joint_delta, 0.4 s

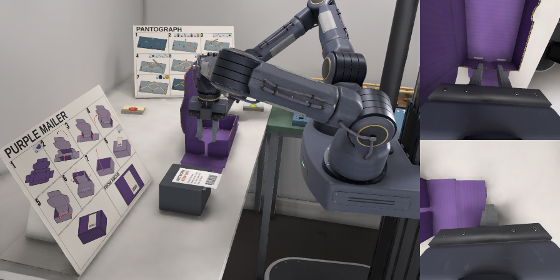R joints 77 47 56 114 -95 35 37, 434 -410 15, 39 -2 -92, -1 -100 2, 0. L joints 1 71 53 87 -70 73 -21, 463 -56 69, 0 -5 -100, -100 7 -1, 32. Torso joints 455. Base. Camera 332 1276 677, 8 -90 -42, -99 -11 4

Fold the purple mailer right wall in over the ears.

R592553546573200464731500 L503509493501496493501502 T499 B500500500
